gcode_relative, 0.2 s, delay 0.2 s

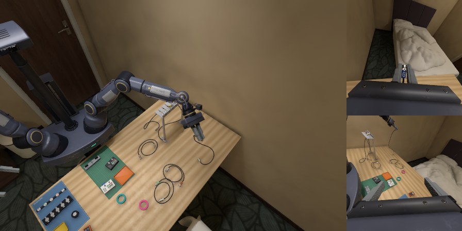R 341 -281 450, 51 74 -43, 86 -42 29, 110. L 672 536 432, 85 -12 -51, -2 -98 19, 12. Base. Camera 976 138 1271, -48 35 -80, 60 80 -1

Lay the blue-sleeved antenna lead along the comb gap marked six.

T2 G91 G1 X-3.3 Y0.1 Z48.9 A-0.5 B-3.1 C-0.5 S0.0
